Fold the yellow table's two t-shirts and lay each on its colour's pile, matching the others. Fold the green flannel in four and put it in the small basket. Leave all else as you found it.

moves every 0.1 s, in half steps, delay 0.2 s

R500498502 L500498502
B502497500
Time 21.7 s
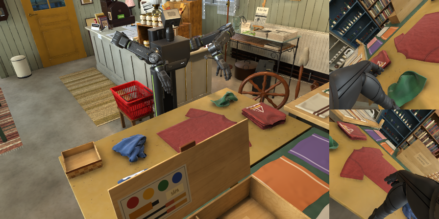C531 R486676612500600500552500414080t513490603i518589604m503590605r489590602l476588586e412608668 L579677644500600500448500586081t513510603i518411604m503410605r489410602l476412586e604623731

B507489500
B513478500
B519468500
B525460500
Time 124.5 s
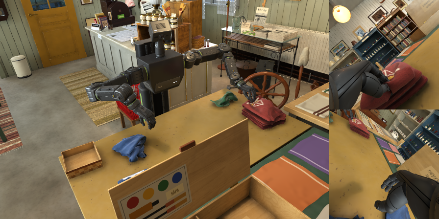C531 R462674510499600500595501468031t513517604i518561605m503562605r490561602l477563592e388651564 L620705605527580446464560571000t512468604i519457606m503459607r489461603l477460592e593656715

hold
hold
hold
Lt505467481i496522489m502511493r500498500l498497501
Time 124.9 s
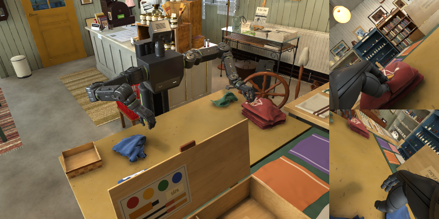C531 R462674510499600500595501468031t513517604i518561605m503562605r490561602l477563592e388651564 L619706607527580446464560571000t512468604i519457606m503459607r489461603l477460592e593656716

Lt502489495i499501499m500493499r499487502l496488502
Lt501518501i500476501m500475499r499471501l498472501
Lt501530501i499472500m501471499r499470500l502470499
L500498502t500533500i498475498m502477498r501481498l504482498
Lt500517500i499486498m501487499r502491498l502489497
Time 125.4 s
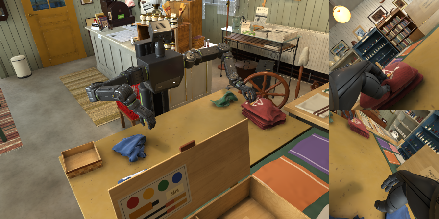C531 R462674510499600500595501468031t513517604i518561605m503562605r490561602l477563592e388651564 L619706607527580446464560571018t513474604i519444607m502443607r488440605l474440595e593656716

Lr501495498l500494498
Lt500499500l500496499
Lt500499500
L498498504r500499500l500499500
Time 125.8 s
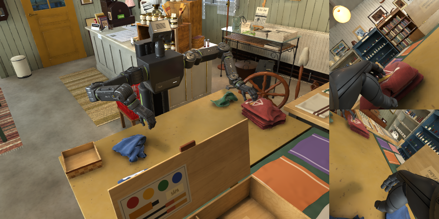C531 R462674510499600500595501468031t513517604i518561605m503562605r490561602l477563592e388651564 L619706607527580446464560571061t513498605i517425605m503425605r489426602l477424591e593656716

hold
L498498504
L498498504
hold
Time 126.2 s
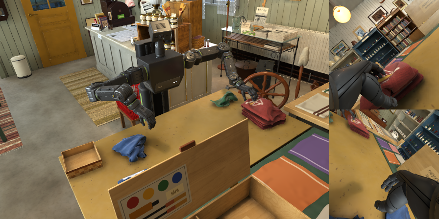C531 R462674510499600500595501468031t513517604i518561605m503562605r490561602l477563592e388651564 L618706607527580446464560571060t513497605i517424605m503425605r489424602l477423591e593656716

L498496504
hold
hold
L498498502
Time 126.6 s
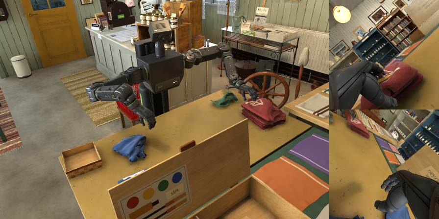C531 R462674510499600500595501468031t513517604i518561605m503562605r490561602l477563592e388651564 L618705607527580446464560571060t513497605i517424605m503425605r489424602l477422591e592655717

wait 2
R514498512498502496500t500494500i500506500m500506500r500507500l500506500 L489490516
R529498521496504492500t500488500i500512500m500511500r500512500l500512500 L479482527
R539498529494506488500t500487500i500513500m500513500r500513500 L473474535
R543498531494506486500e494496504 L473474531e477484533
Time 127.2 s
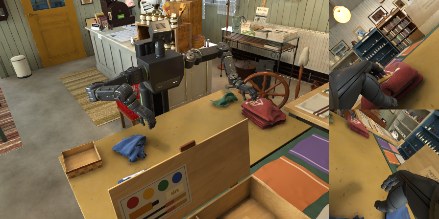C531 R462674510500600500595500468032t513517604i518561605m503562605r490562602l477563592e388651564 L618705608527580446464560571060t513497605i517424605m503425605r489424602l477422591e592655717

R547500534494508486500i500504500l500503499 L475474519
R553500536494508486500 L480476507500502500500
R557500538492510486500 L482474499500504500500
R559502542493510484500 L478474491500506500500
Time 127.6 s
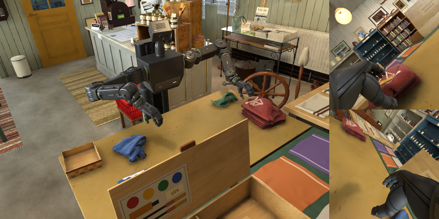C531 R470674515507600496593492464059t513504604i518575605m503576605r490576602l477575592e386651565 L613700613527580446464560571060t513497605i517424605m503425605r489424602l477422591e588652723

R560502546491512482500 L474472487500508500500
R562504548491512482500 L469472483500510500500
R566506550489512482500 L465470479500510500500
R568508552489512482500 L459470473500510500500
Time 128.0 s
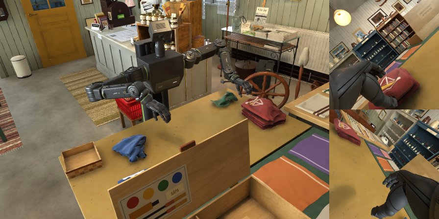C531 R481675522516598491589482458060t513503604i518575605m503576605r490576602l477577591e387651565 L610696612525580445466560572060t513497605i517424605m503425605r489424602l477422591e587650724

R568508554489514480500 L453470466498510500500
R566510554489514480500 L447472464498510500500
R566510554489512480500 L443474460500510500500
R564512554489512480500e549514470 L441476458500508500500
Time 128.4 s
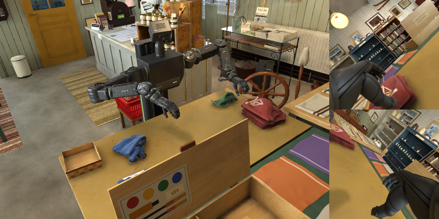C531 R494676530525595482583469453060t513503604i518575605m503576605r490576602l477577591e390652562 L602691607522580444470560574060t513497605i517424605m503424605r489424602l477422591e589650722

R560512552489512482500e553516468 L442476454500508500500
R558512550491512482500e561518470 L442478454498508500500
R554512546491512484500 L442482452498508500500
R551510544491510484500 L442484452498508498500
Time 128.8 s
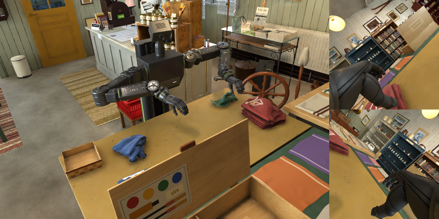C531 R506678539534590473575456450060t513503604i518575605m503576605r490576602l477577591e398655557 L592687600519580443474560576060t513497605i517424605m503424605r489424602l477422591e593654715

R545510542490510486500 L444486454500508500500
R543510539492508486500 L444486454500506500500
R541510539492508486500 L446488454500506500500
R537510535494508488500e563524486 L449490456500506500500
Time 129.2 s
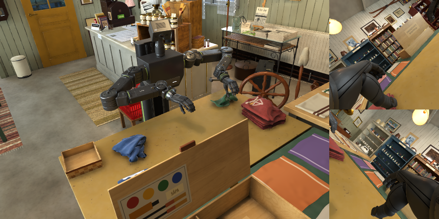C531 R515680546540585466567448448060t513503604i518575605m503576605r490576602l477577591e410659552 L583684592517580442478561576060t513497605i517424605m503424605r489424602l477422591e598660705

R523506525496506492500 L467494471
R510502512 L482496487
hold
hold
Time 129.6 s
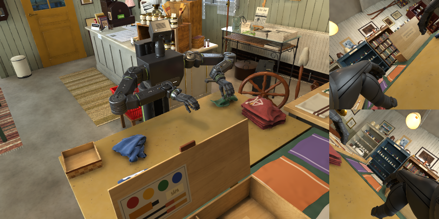C531 R523682552545580461560440447060t513503604i518575605m503576605r490576602l477577591e421664549 L574682584514580442480560577060t513497605i517424605m503424605r489424602l477422591e600666693

hold
hold
hold
R498500500
R496502498
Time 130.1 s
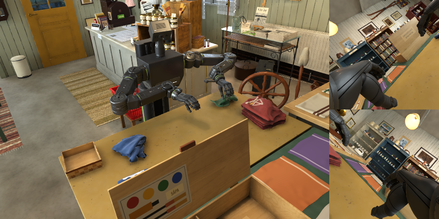C531 R523682553545580460559440447060t513503604i518575605m503576605r490576602l477577591e421664549 L573682583514580441481560577060t513497605i517424605m503424605r489424602l477422591e600667692

hold
R498500500 L498498500
hold
hold
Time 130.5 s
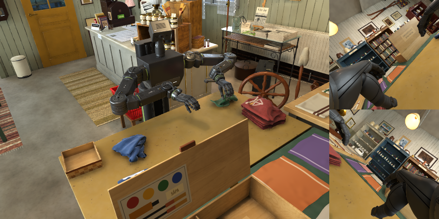C531 R523682553545580460559440447060t513503604i518575605m503576605r490576602l477577591e421664549 L573682583514580441481560577060t513497605i517424605m503424605r489424602l477422591e600667692

hold
B498503500
B492513500
B484527500
L504498512498500500500 B477538500
B474545500
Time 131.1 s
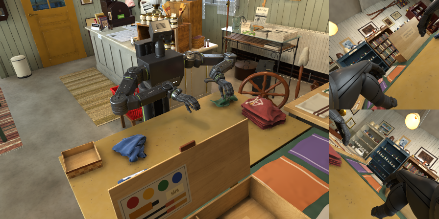C531 R524683554545580460559440446060t513503604i518575605m503576605r490576602l477577591e422664552 L573682584514580442481560578060t513497605i517424605m503424605r489424602l477422591e602667694

B473546500
B475541500
R496502496500500500500 B480532500
B488520500
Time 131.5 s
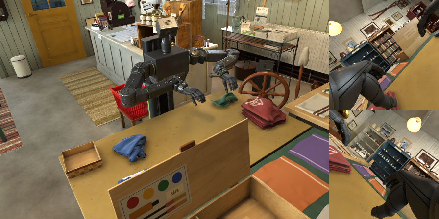C531 R535682575545580460559440447060t513503604i518575605m503576605r490576602l477577591e432664570 L585682605514579441481561577060t513497605i517424605m503424605r489424602l477422591e612667714

L494498494 B496509500
B500509500
R496500496 B501520500
B500535500
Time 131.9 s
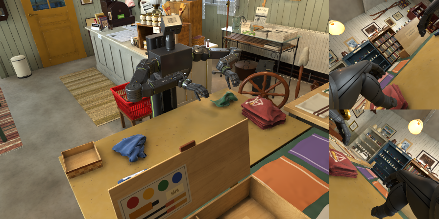C531 R540682585545580459559440447060t513503604i518575605m503576605r490576602l477577591e438664581 L590682615514579441481561577060t513497605i517424605m503424605r489424602l477422591e618667723

B500546500
B500554500
B500558500
B500558500
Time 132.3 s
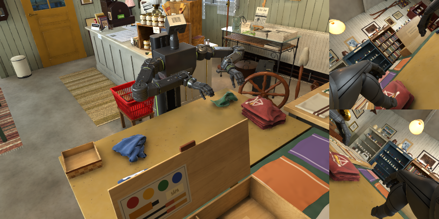C531 R552682591545580460559440447060t513503604i518575605m503576605r490576602l477577591e450664587 L601682621514580441481560577060t513497605i517424605m503424605r489424602l477422591e629666731

B500555500
B500549500
B500540500
B500528500
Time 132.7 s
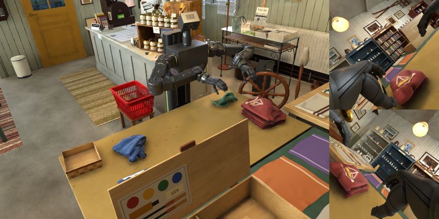C531 R571682602545580460559440447060t513503604i518575605m503576605r490576602l477577591e471664600 L621682633514580441481560577060t513497605i517424605m503424605r489424602l477422591e651667743

B500515500
hold
hold
hold
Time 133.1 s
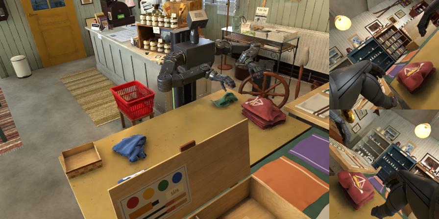C531 R585682611545580459560440447060t513503604i518575605m503576605r490576602l477577591e482664607 L635682641514580441481561577060t513497605i517424605m503424605r489424602l477422591e662667750

hold
hold
hold
hold
